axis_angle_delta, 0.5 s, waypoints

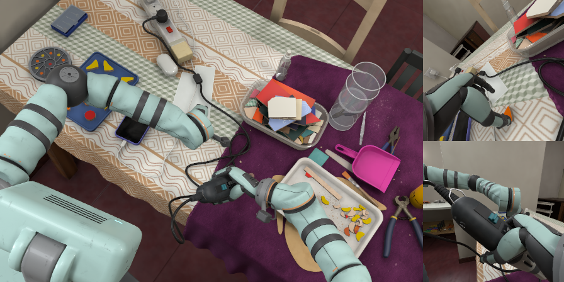R 449 -25 152, -61 48 -63, 45 87 22, 14, tips 9 14 106, 16 45 102, 4 36 93. L 603 130 44, 1 0 -100, -82 -57 0, 36, tips 13 -7 105, 13 -73 105, 5 -37 62. Base. Camera 126 -202 1155, 38 23 -90, 63 -77 7

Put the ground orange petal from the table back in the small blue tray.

right position: 0.0 0.0 0.1; rotation: -0.77 -0.64 -0.02 0.2; gripper: 0.0; thumb: 0.2 1.7 -0.1; index: 0.1 -1.5 -0.7; middle: 0.1 -0.7 -0.6
left position: -2.0 0.3 0.1; rotation: -0.01 0.34 0.94 1.2; gripper: 1.7; thumb: 0.0 -1.2 0.0; index: 0.0 1.5 0.0; middle: 0.0 0.1 -0.1
base: 0.0 0.0 0.0
